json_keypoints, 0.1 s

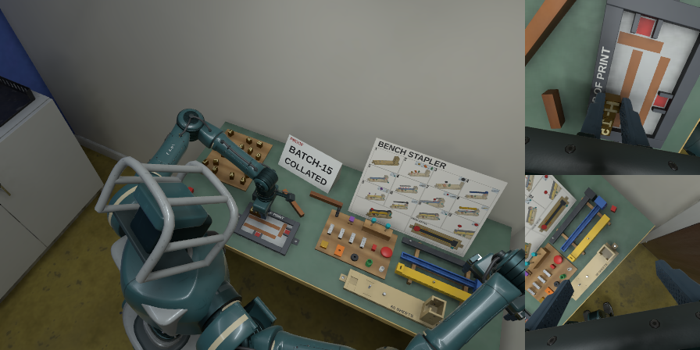R 531 -517 384, 29 -5 -96, -20 -98 -1, 110. L 412 106 44, 1 0 -100, -92 -40 0, 21. Base. Camera -37 -395 1203, 38 45 -81, 76 -65 1
{"right": {"points": [496.2, -510.6, 498.6, 543.5, -453.3, 384.2, 517.6, -580.7, 383.5]}, "left": {"points": [411.3, 106.6, 164.1, 393.2, 98.1, 44.1, 430.7, 114.5, 44.2]}, "base": [0.0, 0.0, 0.000]}

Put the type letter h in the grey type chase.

{"right": {"points": [496.3, -510.9, 498.4, 543.6, -453.6, 383.9, 517.6, -581.0, 383.3]}, "left": {"points": [411.8, 108.8, 155.1, 403.3, 104.4, 35.1, 421.6, 112.4, 35.2]}, "base": [-0.1, 0.2, 0.000]}
